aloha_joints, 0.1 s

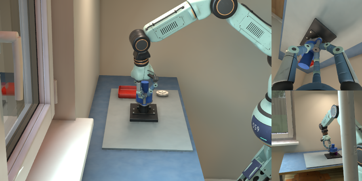R joints 13 37 75 -12 67 6, 519 -181 124, -18 -19 -96, 96 -25 -13, 16, tips 0 -18 146, 13 9 146, -13 7 146. Torso joints 241. Base. Camera 1174 1484 781, -33 -88 -34, -94 34 3
[0.228, 0.652, 1.308, -0.207, 1.170, 0.106, 0.11, 0.000, -0.018, 0.146, 0.013, 0.009, 0.146, -0.013, 0.007, 0.146, 0.241, 0.000, 0.000, 0.000]

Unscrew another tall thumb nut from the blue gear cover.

[0.212, 0.567, 1.469, -0.280, 0.980, -0.311, 0.00, 0.000, -0.007, 0.141, 0.002, 0.001, 0.139, -0.001, 0.000, 0.139, 0.241, 0.000, 0.000, 0.000]
